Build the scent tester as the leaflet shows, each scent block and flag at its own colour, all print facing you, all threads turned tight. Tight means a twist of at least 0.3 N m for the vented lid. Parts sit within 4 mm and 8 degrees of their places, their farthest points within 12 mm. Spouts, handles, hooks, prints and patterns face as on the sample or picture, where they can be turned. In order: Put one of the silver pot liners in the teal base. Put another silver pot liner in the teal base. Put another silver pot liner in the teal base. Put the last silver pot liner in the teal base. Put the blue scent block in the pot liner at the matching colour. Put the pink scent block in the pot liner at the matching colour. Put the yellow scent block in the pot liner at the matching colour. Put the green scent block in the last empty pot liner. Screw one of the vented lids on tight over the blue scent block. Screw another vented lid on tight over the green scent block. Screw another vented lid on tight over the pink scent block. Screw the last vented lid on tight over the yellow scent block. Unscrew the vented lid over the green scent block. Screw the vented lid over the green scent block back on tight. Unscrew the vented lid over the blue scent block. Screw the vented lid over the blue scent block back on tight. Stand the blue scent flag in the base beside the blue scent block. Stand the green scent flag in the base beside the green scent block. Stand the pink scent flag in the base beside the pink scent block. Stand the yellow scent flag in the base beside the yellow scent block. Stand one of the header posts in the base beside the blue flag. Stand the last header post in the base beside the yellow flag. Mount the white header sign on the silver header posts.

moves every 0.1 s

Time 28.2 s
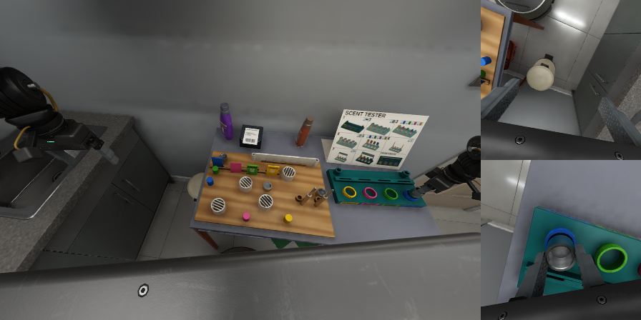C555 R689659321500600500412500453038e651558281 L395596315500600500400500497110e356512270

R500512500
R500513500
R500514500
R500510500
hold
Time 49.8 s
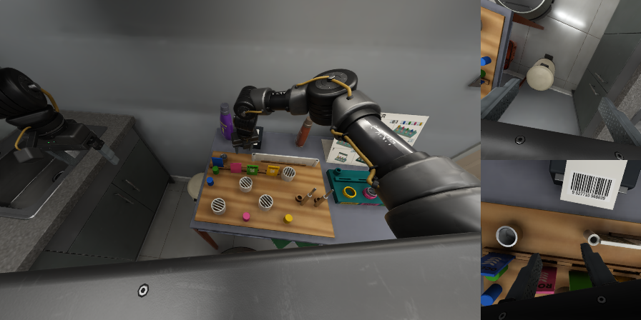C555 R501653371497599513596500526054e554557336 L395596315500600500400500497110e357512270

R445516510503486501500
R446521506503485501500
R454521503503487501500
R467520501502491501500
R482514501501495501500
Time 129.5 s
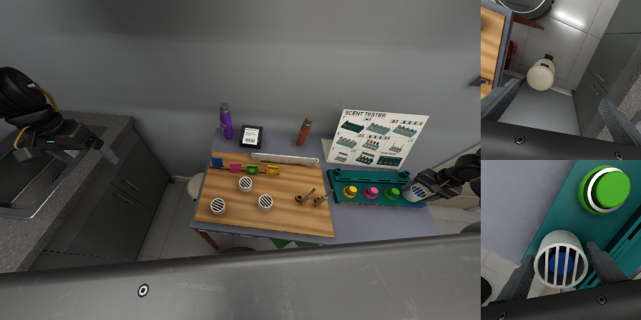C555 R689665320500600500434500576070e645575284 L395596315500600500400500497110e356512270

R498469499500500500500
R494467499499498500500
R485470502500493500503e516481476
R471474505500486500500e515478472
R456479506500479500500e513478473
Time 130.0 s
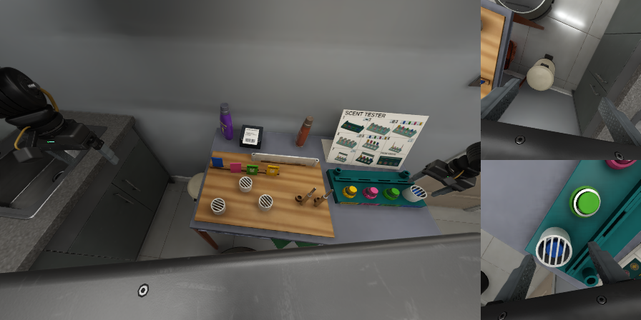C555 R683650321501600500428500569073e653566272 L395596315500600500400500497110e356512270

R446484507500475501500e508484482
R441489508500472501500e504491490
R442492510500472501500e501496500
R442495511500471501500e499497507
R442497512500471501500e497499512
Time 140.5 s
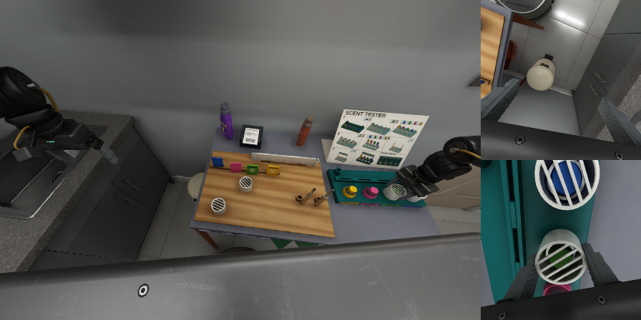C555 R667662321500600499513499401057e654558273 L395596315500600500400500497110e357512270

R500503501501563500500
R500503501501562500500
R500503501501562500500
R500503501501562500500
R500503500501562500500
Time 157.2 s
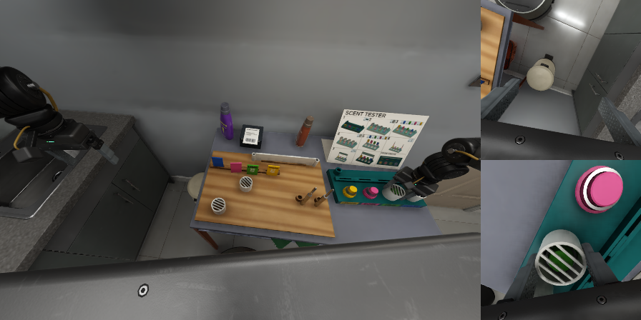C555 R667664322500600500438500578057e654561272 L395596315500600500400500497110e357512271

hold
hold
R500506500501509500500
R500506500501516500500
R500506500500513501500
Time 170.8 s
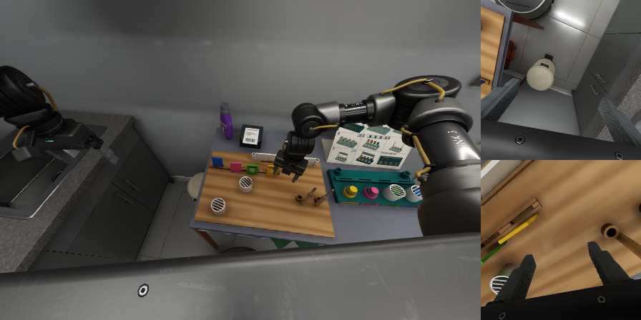C555 R544651334500600500591500458073e598557330 L395595315500600500400500497110e357511270

R441511501500468500500
R442511501500470500500
R442513500500471501500
R444513500500473501500
R457513499501480500500
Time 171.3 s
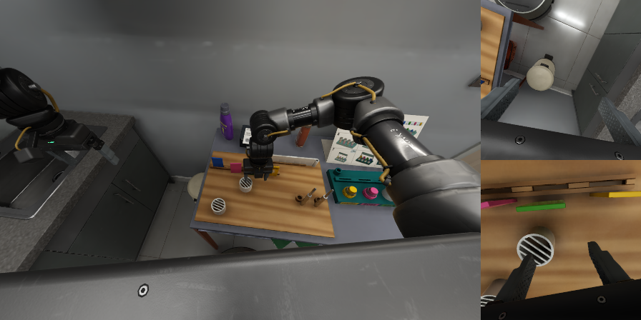C555 R514658334500600499600500510073e568562336 L395596315500600500400500497110e357512270

R470511499501488500500
R486507500501494501500
R496503500500498501500
hold
hold
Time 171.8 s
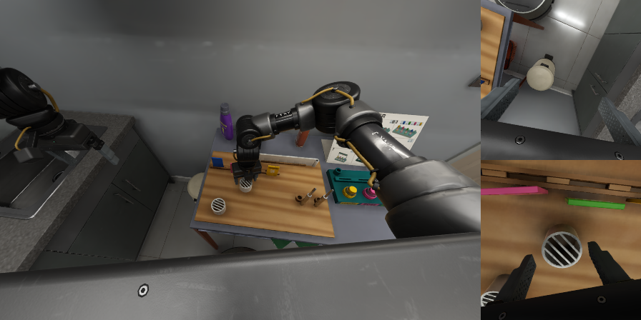C555 R506661334500600500598500521073e560564336 L395596315500600500400500497110e357512270

hold
hold
R500499500
hold
hold
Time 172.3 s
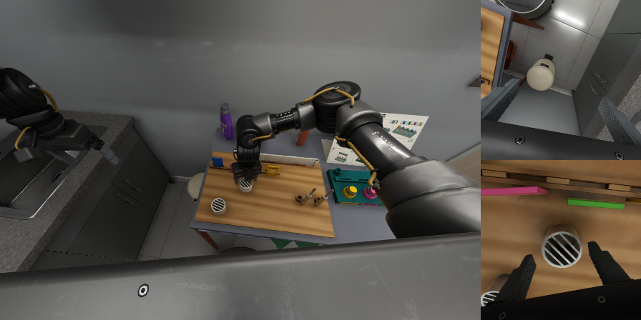C555 R506661334500600500598500521073e560564336 L395596315500600500400500497110e357512270

hold
hold
hold
R501510499
R501519499
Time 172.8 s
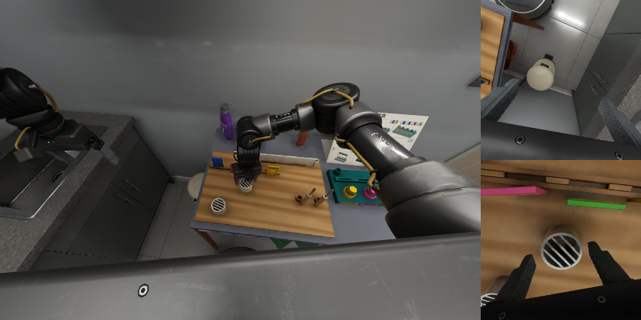C555 R507663334500600500598500521073e560565336 L395596315500600500400500497110e357512270

R501523499
R500518500500500500500
R500511500
hold
hold
R500500499500500500460
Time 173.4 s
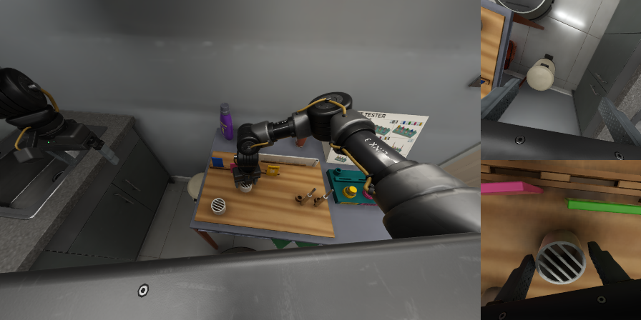C555 R506670334500600500598500521073e559570334 L395596315500600500400500497110e357512270

R500500500500500500460
R500500500500500500460
R500500500500500500460
R500500499500500500460
R500500499500500500490
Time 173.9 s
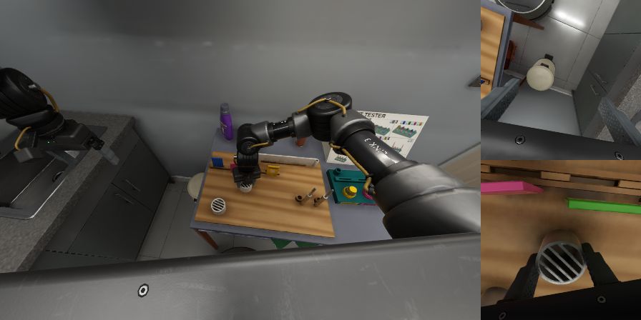C555 R506670334500600500598500521057e559570334 L395596315500600500400500497110e357512270

R500498500500500500490
R500488500500500500490
R501476500e503480504
R507469500500498500500
R515467500500496500500
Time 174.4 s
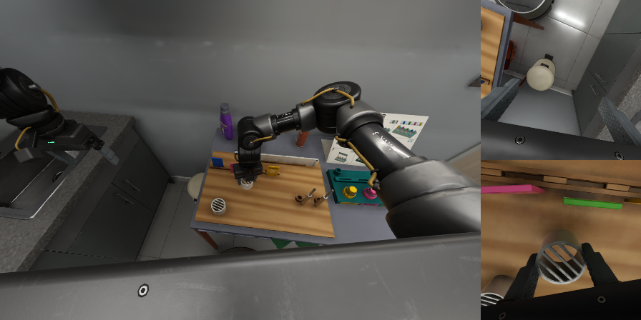C555 R508660334500600500597500523057e561564336 L395596315500600500400500497110e357512270

R531469499500492500500
R545471499500488500500
R554478498499485500500
R556482497499484500500
R558486497500483500500
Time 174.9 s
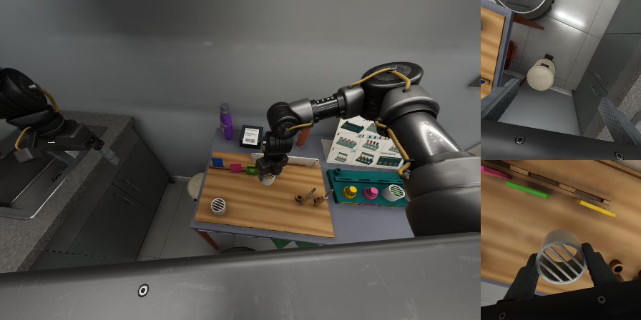C555 R532648333500600500590500544057e583553335 L395596315500600500400500497110e356512270

R558488497500483500500e556483484
R559490496500483499500
R559491496500482499500
R560493496500482500500
R560495496500483500500
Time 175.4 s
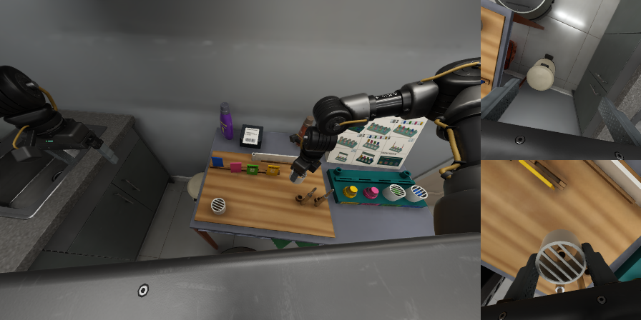C555 R562643331499600500572500570057e612545324 L395595315500600500400500497110e357511270

R561496495500482500500e550494464
R560497495500482499500e547494462
R559498495500482499500e544495460
R559500494500483500500
R559501495500483500500
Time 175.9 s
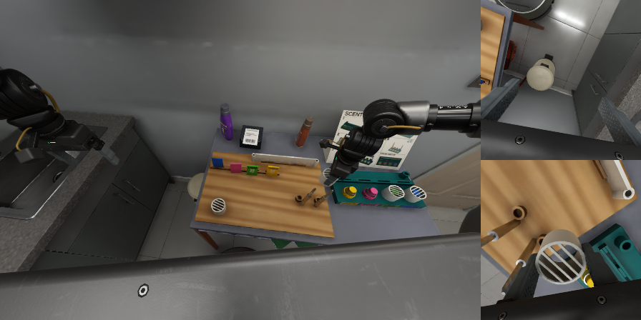C555 R592643329499600500547500588057e637545304 L395597315500600500400500497110e357512271

R559503494500484500500
R559503494500484499500
R559504493500484499500
R557506493500485499500
R557508492500485500500
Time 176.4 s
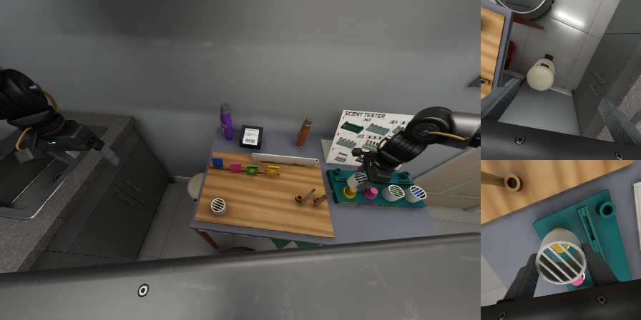C555 R622645325500600500522500598057e650547282 L395597315500600500400500497110e356512271

R558510492500486500500
R556511493500487500500
R543511495501491499500
R529510496500494499500
R514506498500497499500
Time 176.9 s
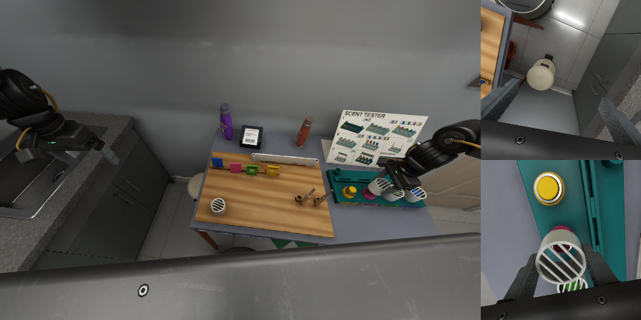C555 R644651322500600500505500600057e655551271 L395596315500600500400500497110e356512271

hold
hold
hold
hold
R500507500
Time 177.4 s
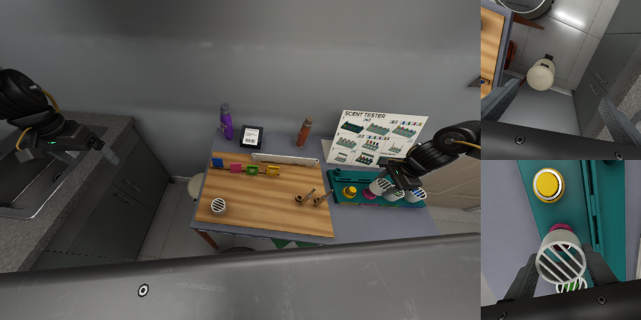C555 R645651322500600500505500600057e655551271 L395597315500600500400500497110e356512271

R499515500500499500500
R499522500
R500522500
R500517500
R500510500e499507501
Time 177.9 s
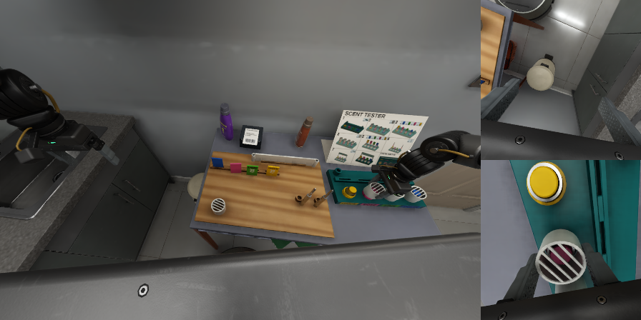C555 R644661322500600500504500600057e653553275 L395597315500600500400500497110e356512270

R500507500
R500506499
R500503500
hold
hold
hold
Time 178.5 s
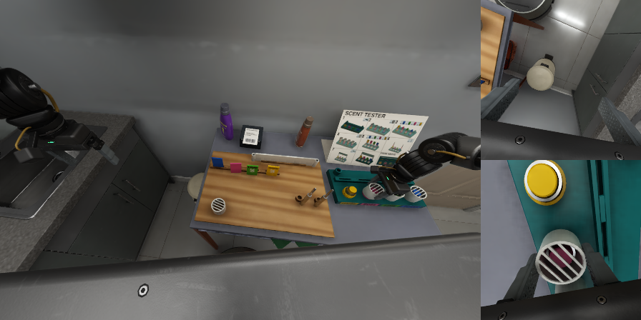C555 R645662322500600500504500600057e653555275 L395596315500600500400500497110e357512271

R500502500500524500500
R500502500500549500500
R500502500500562500500
R500502500500562500500
R500502500500563500500
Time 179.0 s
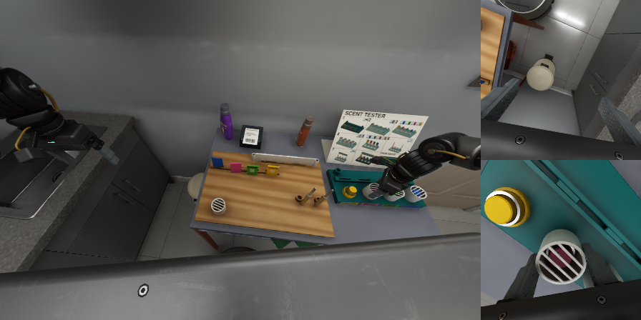C555 R645662323500600500571500570057e654556275 L395596315500600500400500497110e357512271

R500502500500563500500
R500502500500563500500e500500500
R500502500500563500500
R500502500500563500500
R500502500500562500500
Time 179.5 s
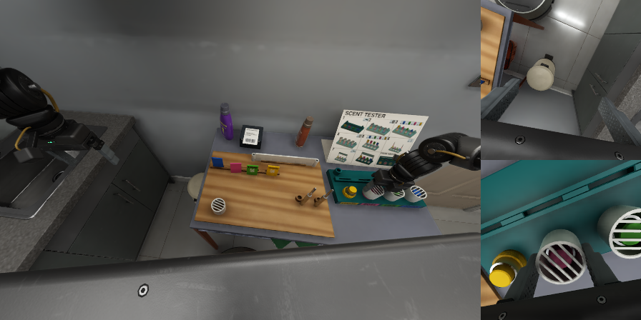C555 R645662323500600500595500470057e654557274 L395596315500600500400500497110e357512271

R500502500500563500500
R500502500500563500500
R500502500500563500500
R500502500500563500500e500500500
R500502500500563500500
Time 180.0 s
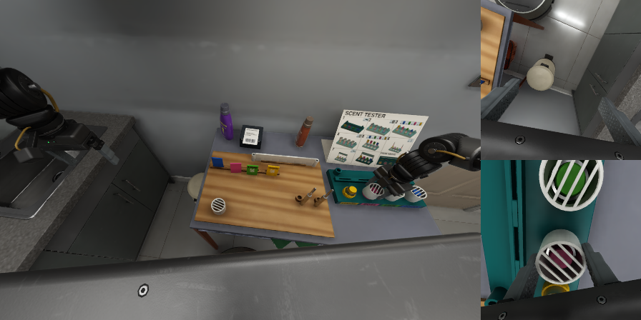C555 R645662323500600500517500401057e654558273 L395596315500600500400500497110e357512271

R500502500500563500500
R500502500500563500500
R500502500500563500500
R500502500500563500500
R500502500500563500500e500500500
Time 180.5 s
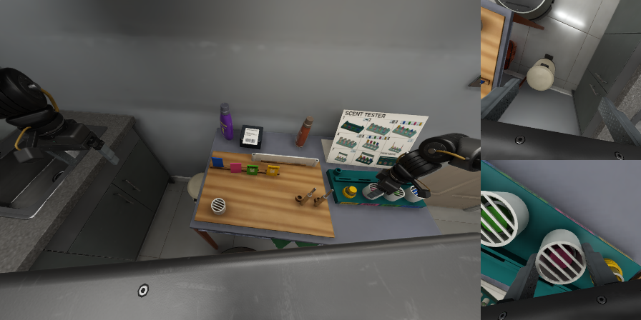C555 R645662322500600500420500440057e654559273 L395596315500600500400500497110e357512271

R500502500500562500500
R500502500500563500500
R500502500500563500500
R500502500500563500500
R500502500500563500500
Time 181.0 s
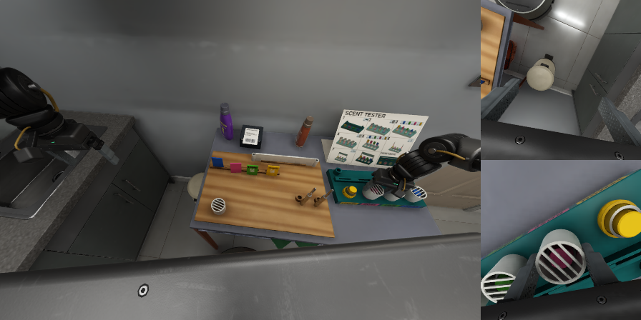C555 R645662322500600500410500543057e654559273 L395596315500600500400500497110e357512271

R500502500500559500500
R500502500500539500500e500498500
R500502500500516500500
hold
hold
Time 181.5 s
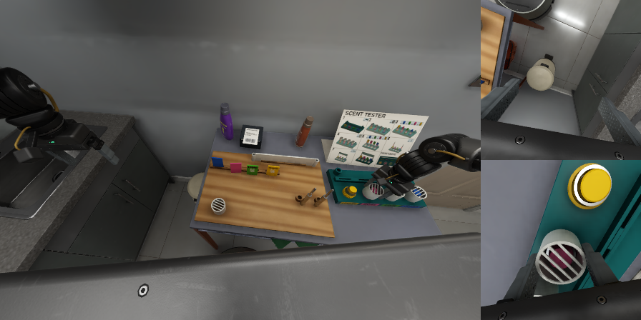C555 R645662322500600500447500585057e654559273 L395596315500600500400500497110e357512271

R500502500500500500514
hold
hold
R500500500
R499499500500496500500
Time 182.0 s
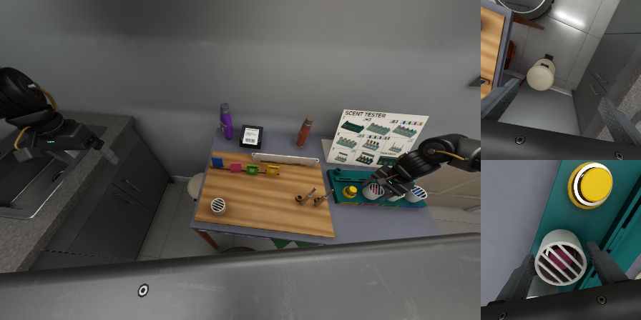C555 R644663322500600500447500585071e654559273 L395596315500600500400500497110e356512270

R499499500500475500500
R500499500500452500500
R501500500500439500500
R501500500500437500500
R500500500500436500500
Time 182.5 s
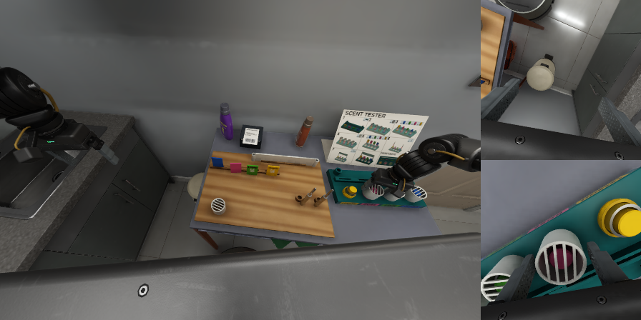C555 R645663322500600500403500524071e654559273 L395596315500600500400500497110e357512270

R499499500500436500500
R499499500500436500500e500496501
R500500500500436500500
R500500500500437500500
R500500500500437500500
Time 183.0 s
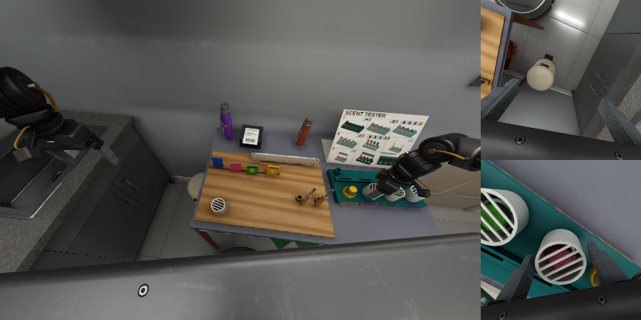C555 R644662322500600500437500423071e654558273 L395596315500600500400500497110e357512270

R500499500501436500500
R500499500501436500500e500496502
R500500500500436500500
R500500500500436499500
R500500499500436499500
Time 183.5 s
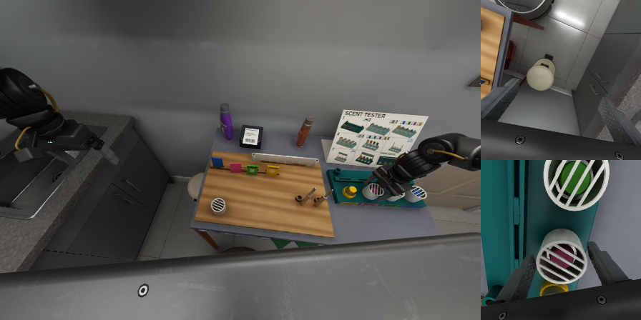C555 R644663323500600500542500409071e653557274 L395596315500600500400500497110e357512271

R501499499500436500500
R501499500500435500500
R500500500500437500500
R500500500500436500500e500496501
R500500500500440500460
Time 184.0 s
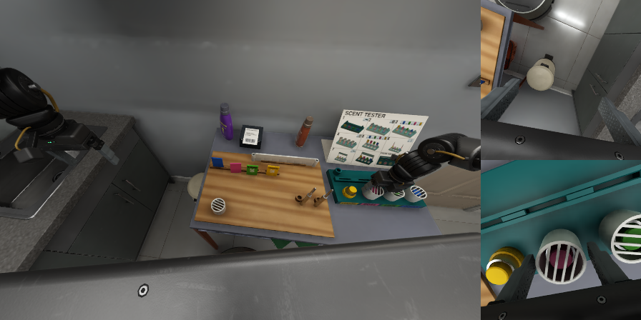C555 R644662322500600500600500498071e653557274 L395596315500600500400500497110e356512270

R500499500500461500460
R499500500500483500460
R500500500500497500490
R500500500500504500490
R500501500500525500490
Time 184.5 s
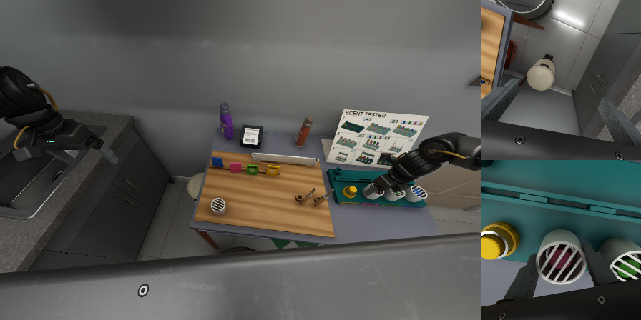C555 R644662323500600500595500531057e653556275 L395596315500600500400500497110e357512270

R500501500500548500500
R500502500500562500500
R500502500500564500500e500500499
R500502500500564500500
R500502500500565500500
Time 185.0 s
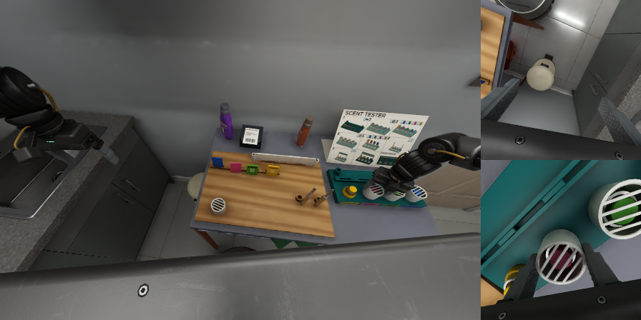C555 R645662323500600500579500439057e654557274 L395596315500600500400500497110e357512270

R499502500500565500500
R499502500500564500500
R499502500500563500500
R499502500500564500500e500500499
R499502500500565500500
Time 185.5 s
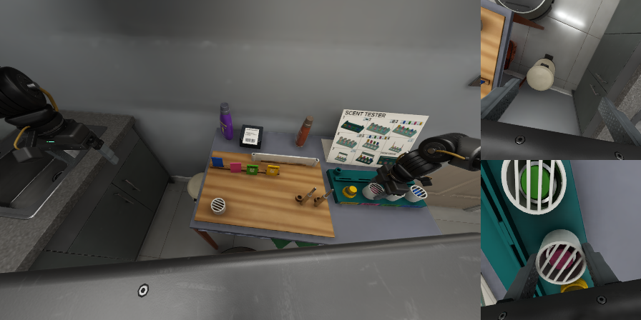C555 R645662323500600500478500402057e654558274 L395596315500600500400500497110e357512270

R499502500500564500500
R499502500500564500500
R499502500500563500500
R500502500500563500500
R500502500500564500500e500499500
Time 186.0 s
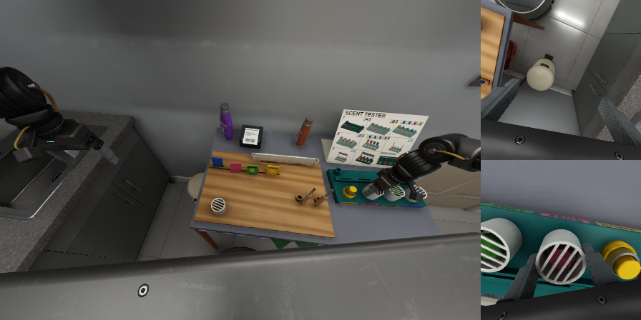C555 R645663322500600500403500477057e654559273 L395596315500600500400500497110e357512270

R500502501500564500500
R500502501500564500500
R500502501500564500500
R500502501500560500500
R500501500500538500500
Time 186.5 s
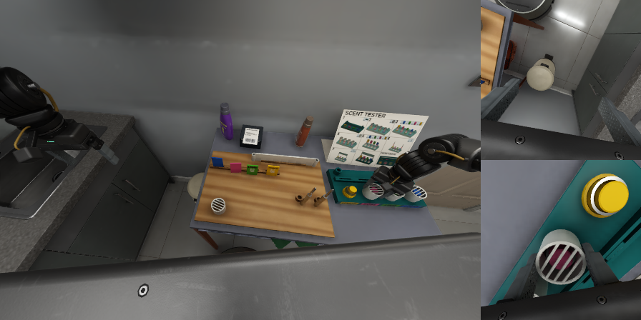C555 R645663323500600500436500577057e654560273 L395596315500600500400500497110e357512271

R500501500500516500500
hold
hold
R500501500500499500514
hold
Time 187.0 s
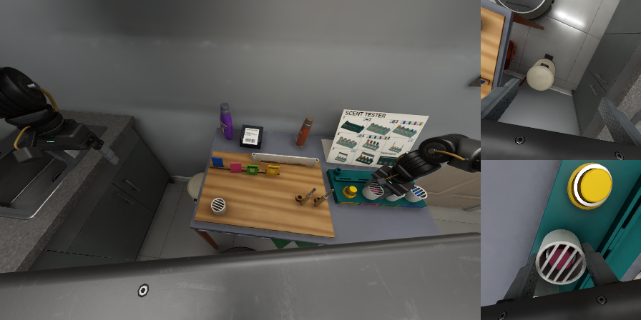C555 R645663322500600500447500585057e654560272 L395596315500600500400500497110e357512270

hold
R500501500500500500500
R500500500500496500500
R500500500500475500500
R500500500500452500500
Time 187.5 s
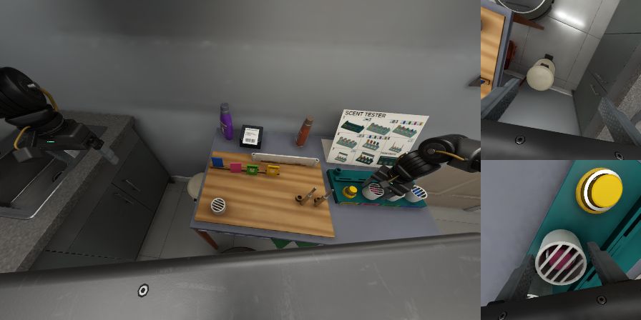C555 R645663322500600500429500570071e654560272 L395596315500600500400500497110e357512270

R500500500500440500500e500495501
R500499500500437500500
R500499501500436500500
R500500500500436500500
R500500500500436500500
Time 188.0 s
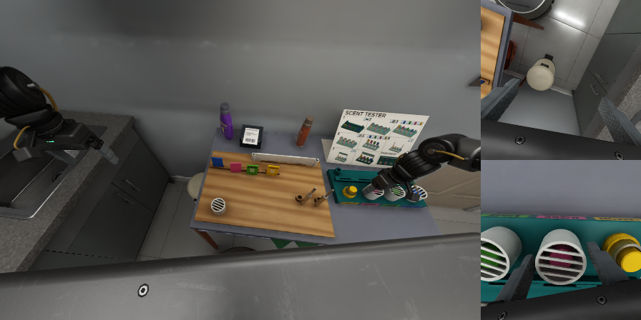C555 R645663322500600500405500469071e654559273 L395596315500600500400500497110e357512270

R500499500501436500500
R500499500501436500500
R500500500500436500500e499496503
R500500500500437499500
R500500500500436499500
